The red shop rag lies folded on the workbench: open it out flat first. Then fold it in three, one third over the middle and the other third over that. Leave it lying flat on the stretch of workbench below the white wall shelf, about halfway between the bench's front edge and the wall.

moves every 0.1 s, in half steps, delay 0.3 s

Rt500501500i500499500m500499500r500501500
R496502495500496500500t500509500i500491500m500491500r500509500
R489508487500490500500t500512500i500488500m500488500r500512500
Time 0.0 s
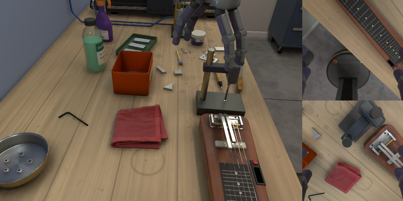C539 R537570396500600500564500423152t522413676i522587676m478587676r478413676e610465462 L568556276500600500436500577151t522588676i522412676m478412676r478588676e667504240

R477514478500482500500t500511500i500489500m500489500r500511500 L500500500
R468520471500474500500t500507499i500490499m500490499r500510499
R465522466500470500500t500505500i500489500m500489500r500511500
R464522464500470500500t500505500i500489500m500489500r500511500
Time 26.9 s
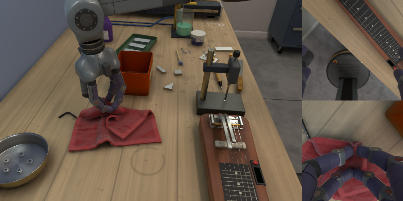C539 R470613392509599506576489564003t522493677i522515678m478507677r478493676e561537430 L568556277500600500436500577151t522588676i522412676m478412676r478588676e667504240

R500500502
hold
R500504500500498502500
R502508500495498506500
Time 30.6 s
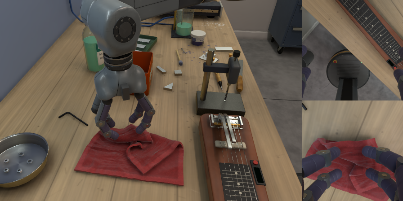C539 R485608364501600500595499530034t522471676i522524676m478531675r478472675e563537435 L568556276500600500436500577151t522588676i522412676m478412676r478588676e667504240

hold
R500500498500504500500t501500500i500501500r500499500
R500500500500528500500t500501500m500499500
R500498500502554500500
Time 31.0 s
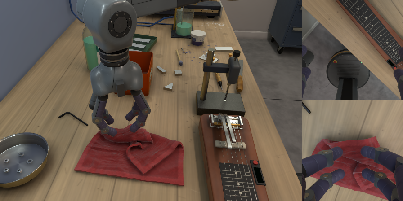C539 R483606364501600500596499527032t522474676i522525676m478526676r478475676e562537434 L568556277500600500436500577151t522588676i522412676m478412676r478588676e667504240

R502498500502576500500
R502500498500590500500
R500500500500596500500
R500500500502598500500
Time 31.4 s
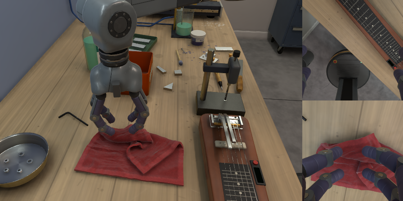C539 R483606364501600500600499506032t522475676i522525676m478526676r478474675e562537434 L568556277500600500436500577151t522588676i522412676m478412676r478588676e667504240

R500500500502600500500
R500500500500598500500
R500498500500586500500
R500500500502570500500
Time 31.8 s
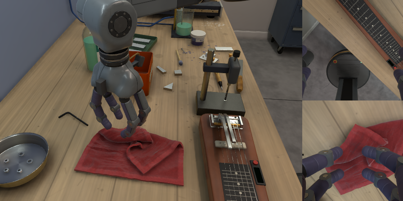C539 R483606364501600500572499430032t522475676i522525676m478526676r478474675e562538434 L568556277500600500436500577151t522588676i522412676m478412676r478588676e667504240

R506502497502546504500
R517504494499524508500
R527506493498518514500
R535506492498520520500
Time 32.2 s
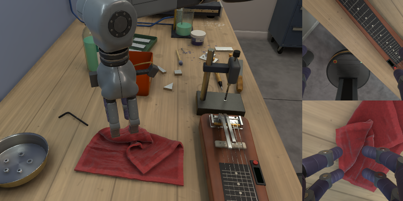C539 R483606364501600500523500403032t522475676i522525676m478526676r478474675e562539434 L568556277500600500436500577151t522588676i522412676m478412676r478588676e667504240

R537510490498520518500
R529514491498518516500
R519524494499512510500
R510532497
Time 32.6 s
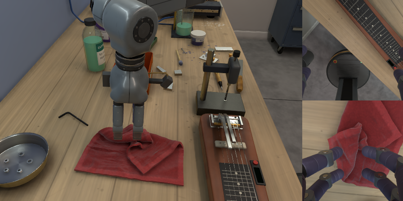C539 R488608362490600500505501400032t522475676i522525676m478526676r478474675e566537441 L568556277500600500436500577151t522588676i522412676m478412676r478588676e667504240

R502524498
R500510500500500500500
hold
hold
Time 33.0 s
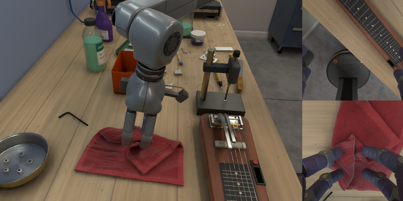C539 R493613361482598501496500400032t522475676i522525676m478526676r478474675e568537445 L568556276500600500436500577151t522588676i522412676m478412676r478588676e667504240

R500498500t500501500i500499500m500498500
R500496498t500504500i500496500m500495500r500504500
hold
R500496498t500504500i500496500m500495500
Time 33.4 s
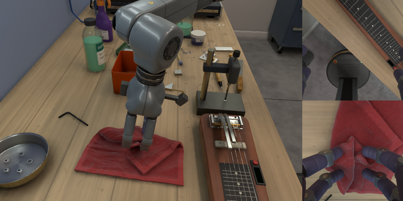C539 R493614361482598501496500400032t522475676i522525676m478526676r478474675e568537445 L568556277500600500436500577151t522588676i522412676m478412676r478588676e667504240

R500498498t500504500i500496500m500495500r500504500
Rt500504500i500496500m500495500
R500500498t500504500i500496500m500495500r500504500
Rt500504500i500496500m500495500r500504500
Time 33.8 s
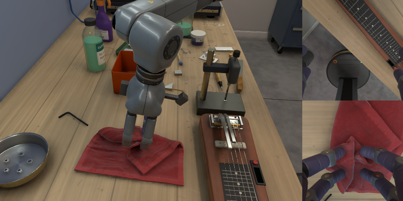C539 R493613360482598501496500400024t522479676i522521676m478521676r478478675e567537445 L568556277500600500436500577151t522588676i522412676m478412676r478588676e667504240

Rt500504500i500496500m500495500
Rt500504500i500496500m500495500r500504500
Rt500504500i500496500m500495500r500504500
Rt500504500i500496500m500495500
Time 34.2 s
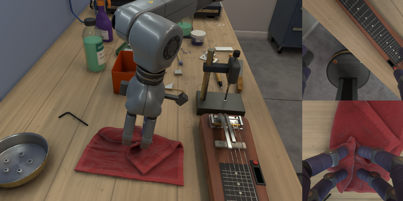C539 R493613360482598501496500400014t522484676i522517676m478515676r478482675e567537444 L568556277500600500436500577151t522588676i522412676m478412676r478588676e667504240

Rt500504500i500496500m500495500r500504500
Rt500504500i500495500m500495499r500504500
Rt500504500i500495500m500495499
Rt500504500i500495500m500495500r500504500
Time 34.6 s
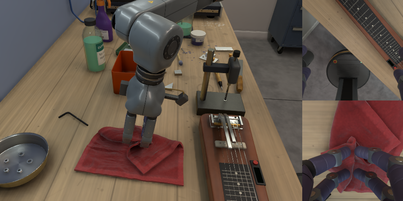C539 R493613360482598501496500400004t522489676i522512676m478509676r478486675e567537444 L568556277500600500436500577151t522588676i522412676m478412676r478588676e667504240

Rt500505500i500495500r500505500
Rt500505500i500494500
R500502500i500493499r500507499
R500506502r500508499
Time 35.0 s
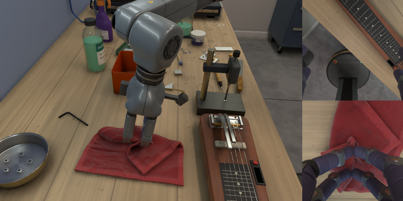C539 R493613360482598501496500400000t522493676i522508677m478505677r478489676e567537444 L568556277500600500436500577151t522588676i522412676m478412676r478588676e667504240

R500506502500500498500
R502504502t500506497i500491496m500493497r500506497
Rt500509496i500486494m500488495r500510495
Rt500511495i500483493m500485493r500513494
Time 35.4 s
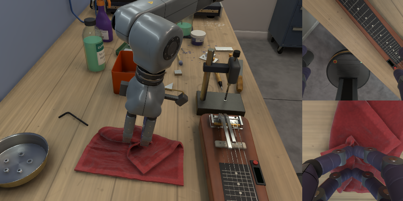C539 R493614360482598501496500400000t522494678i522509679m478506678r478490678e567537444 L568556277500600500436500577151t522588676i522412676m478412676r478588676e667504240

R500496502500496500500i500484493
R498490502500492498500
R496482504500486496500
R494474503501480494500
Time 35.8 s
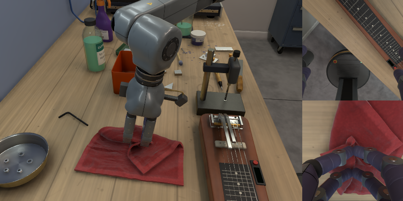C539 R493614361483599501496500400000t522494677i522508678m478505678r478491677e567537444 L568556277500600500436500577151t522588676i522412676m478412676r478588676e667504240

R491468505503474492500
R491464505503472490500
R491464505501472488500
R491464507503470490500
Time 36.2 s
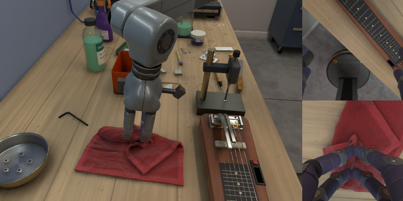C539 R492611361486599500507500400000t522494677i522508678m478505677r478491677e567537444 L568556277500600500436500577151t522588676i522412676m478412676r478588676e667504240

R491464507503470490500t500500499i500497498m500500499r500503499
R493468505503474490500
R494474503501478492500
R496480504500484496500i500497498
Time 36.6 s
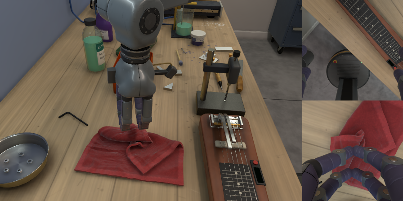C539 R490603363494600499529501404000t522494677i522508678m478505677r478491677e566536442 L568556277500600500436500577151t522588676i522412676m478412676r478588676e667504240

R498486502502490498500
Rt500502499i500496498m500497498
R500500500500500500500r500504498
Rt500503499
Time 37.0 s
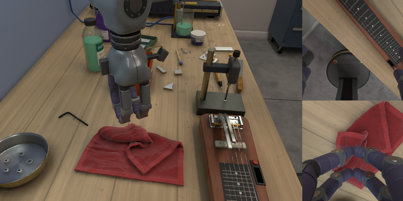C539 R489596364500600500546500411000t522493677i522509678m478508678r478491677e564535438 L568556276500600500436500577151t522588676i522412676m478412676r478588676e667504240

Ri500495498m500496498r500504498
Rr500504498
hold
hold
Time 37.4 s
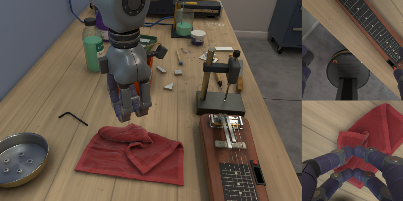C539 R489596364500600500547500412000t522493677i522509677m478508677r478492676e564535438 L568556277500600500436500577151t522588676i522412676m478412676r478588676e667504240

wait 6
Rt500502499
Ri500496498
Rt500502498
hold
Rt500503498i500494497m500495498r500505498
Rt500504498i500493497m500494497r500506497
Ri500494497
R502504498498504504500t500498499i500500498m500500498r500500498
R504510496495508507500t500486500i500512500m500512500r500488500
R508518497493514511500t500481500i500520500m500521500r500479500
R513524495488518517500t500482501i500519501m500520501r500480501
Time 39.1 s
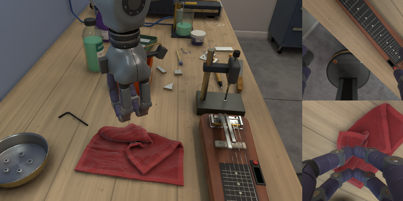C539 R489597363499600499545500411000t522492676i522508676m478508676r478492676e564535439 L568556276500600500436500577151t522588676i522412676m478412676r478588676e667504240

R515528494488520519500t500490500i500512500m500512500r500488500
R513528495488522519500
R509528495488516515500r500499500
R506528497493510509500
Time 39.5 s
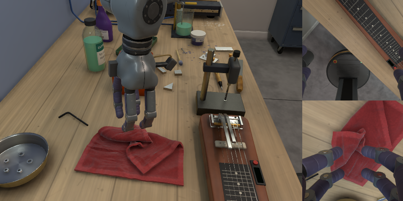C539 R490601362489599494536498407035t522473676i522527677m478527676r478473676e567534445 L568556277500600500436500577151t522588676i522412676m478412676r478588676e667504240

R506532497496506504500t500501500i500499500m500499500r500501500
R504536498498502502500
R500536500
R500532500t500503500i500496500m500497500r500503500
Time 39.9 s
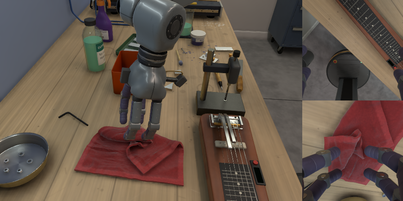C539 R492607361478597489525495403040t522471676i522530676m478529676r478471676e571532451 L568556277500600500436500577151t522588676i522412676m478412676r478588676e667504240

R500518498t500504500i500494500m500495500r500505500
Rt500504500i500494500m500495500r500505500
R502500498t500504500i500494500m500495500r500505500
R502500496t500504500i500494500m500495500r500505500
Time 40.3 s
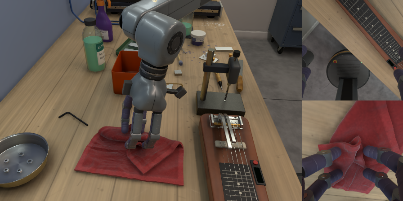C539 R492615361478597489525495403035t522473676i522527676m478527676r478473676e571534451 L568556277500600500436500577151t522588676i522412676m478412676r478588676e667504240

Rt500504500i500494500m500495500r500505500
Rt500504500i500494500m500495500r500505500
R500500498t500505500i500494499m500495500r500505500
R500500496t500505500i500494499m500495500r500505500
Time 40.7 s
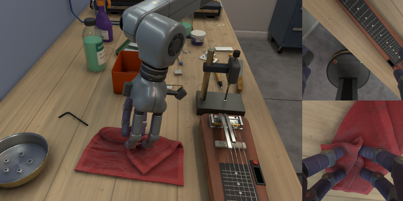C539 R492615360478597489525495403023t522478676i522520676m478521676r478479676e571534451 L568556277500600500436500577151t522588676i522412676m478412676r478588676e667504240

Rt500505500i500494500m500495500r500505500
R500500498t500505500i500495500m500495500r500505500
R502500498t500505500i500495500m500495500r500505500
R502500496t500506500i500493500m500495500r500505500
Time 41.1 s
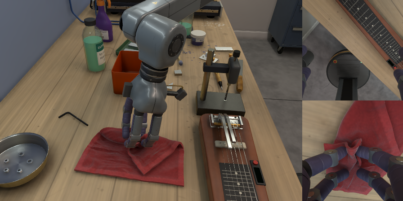C539 R492615360478597489525495403012t522483676i522513676m478515676r478485676e571534450 L568556277500600500436500577151t522588676i522412676m478412676r478588676e667504240

R500500498t500507499i500493499m500494500r500505500
Rt500502499i500491499m500494500r500505500
Ri500496498m500494500r500506500
Rm500494499r500507499
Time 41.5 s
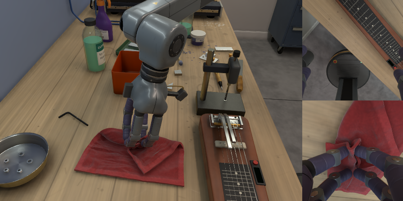C539 R493615359478597489525495403006t522486678i522511678m478509676r478491676e571535450 L568556277500600500436500577151t522588676i522412676m478412676r478588676e667504240

Rt500507497i500491496m500495497r500505497
R498494502502496498500t500510497i500486495m500490495r500509495
R496484504505490494500t500511496i500485494m500488494r500511494
R493472505507484491500
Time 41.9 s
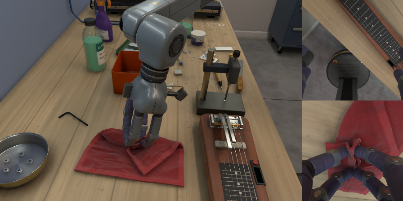C539 R492615359478597489525494403006t522485677i522510678m478507678r478492678e571535450 L568556277500600500436500577151t522588676i522412676m478412676r478588676e667504240

R489462507509480489500
R487456507510476487500
R487454507510474485500
R489456507512474485500
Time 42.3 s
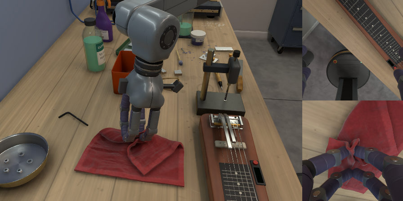C539 R491611361484598491534497406003t522486677i522509677m478507677r478492676e570535449 L568556277500600500436500577151t522588676i522412676m478412676r478588676e667504240

R489458507512476487500
R491466505509482491500e485490474
R496476504505488494500e488488483
R498486504502492496500e495496491
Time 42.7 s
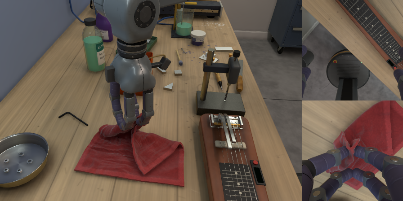C539 R489601362496600497551499414003t522486677i522509677m478507677r478492676e566536442 L568556277500600500436500577151t522588676i522412676m478412676r478588676e667504240

Re498502496
R500500500502500500500
hold
hold
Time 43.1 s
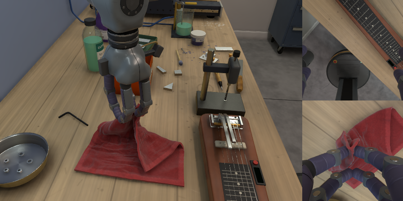C539 R488596363501600499559499419003t522486677i522509677m478507677r478492676e563535438 L568556277500600500436500577151t522588676i522412676m478412676r478588676e667504240

R500498502502494502500
R497498508502486504500
R492498513504478504500
R492498517505470507500
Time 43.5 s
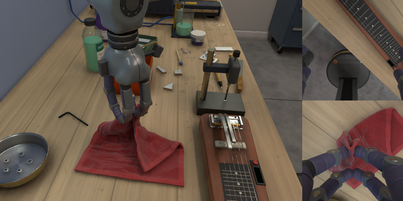C539 R488596363500600501560501420003t522486677i522509677m478507677r478492676e563535438 L568556276500600500436500577151t522588676i522412676m478412676r478588676e667504240

R492500517507468507500
R492500519507466507500
R492502521505466509500
R493506525505466509500
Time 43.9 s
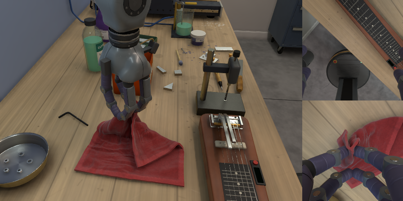C539 R486596367495600504575506434003t522486677i522508677m478507677r478492676e564534440 L568556277500600500436500577151t522588676i522412676m478412676r478588676e667504240

R495510530505466511500
R497514530505466511500
R497516530505468511500
R499520530503468510500
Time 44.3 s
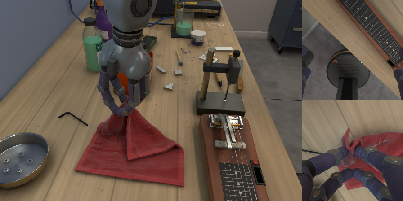C539 R484598373486599506589515457003t522486677i522508677m478507677r478492676e567532445 L568556277500600500436500577151t522588676i522412676m478412676r478588676e667504240

R504526533503466508500
R508532535502468504500
R514544538500470498500
R520554540499472492500
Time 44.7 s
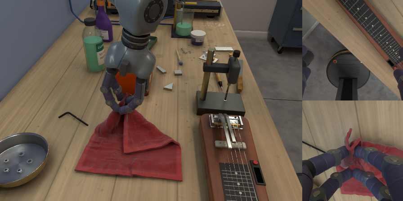C539 R484603380478597504596523482003t522486677i522508677m478507677r478492676e571528453 L568556276500600500436500577151t522588676i522412676m478412676r478588676e667504240

R518548532499478492500
R514532522501484494500
R509516511
R504504504500498500500
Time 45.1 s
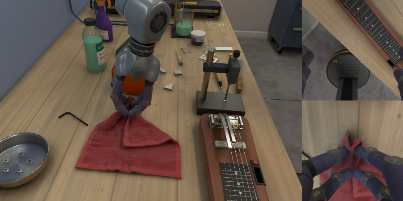C539 R487613387481598500598519502003t522487677i522508677m478507677r478492676e576526458 L568556277500600500436500577151t522588676i522412676m478412676r478588676e667504240

hold
hold
R496500500499500494500t500508497i500489495m500491496r500508496
R492498499499500490500t500501498i500499497m500501498r500499498
